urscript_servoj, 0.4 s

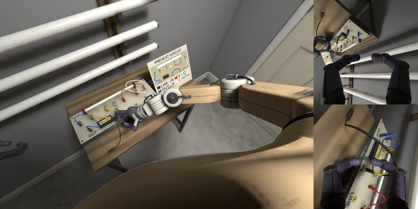R joints 44 18 -84 79 -23 -13 65, 384 45 833, 23 72 -66, 49 50 71, 20, tips 0 -19 130, 0 18 130. L joints 14 97 -39 139 -27 -22 5, 343 349 1010, 58 -27 -77, 42 91 0, 25, tips 0 21 130, 0 -20 131. Torso joints 587. Base. Head -21 59. Camera 79 -22 1440, 48 -18 -86, -35 -94 0
servoj([0.7763, 0.3139, -1.4593, 1.3850, -0.4084, -0.2215, 1.1390]) # right
rq_move(214) # right
set_thumb([0.000, -0.019, 0.130]) # right
set_index([0.000, 0.018, 0.130]) # right
servoj([0.2409, 1.6921, -0.6760, 2.4287, -0.4627, -0.3901, 0.0835]) # left
rq_move(205) # left
set_thumb([0.000, 0.021, 0.130]) # left
set_index([0.000, -0.020, 0.131]) # left
set_torso([0.587])
set_base([0.000, 0.000, 0.0000])
set_head([-0.3624, 1.0318])

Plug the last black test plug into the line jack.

servoj([0.8350, 0.2590, -1.5122, 1.3731, -0.5196, -0.2105, 0.3926]) # right
servoj([0.2415, 1.6927, -0.6754, 2.4293, -0.4634, -0.3898, 0.0845]) # left
set_index([0.000, -0.020, 0.130]) # left
set_base([0.000, 0.000, -0.0001])
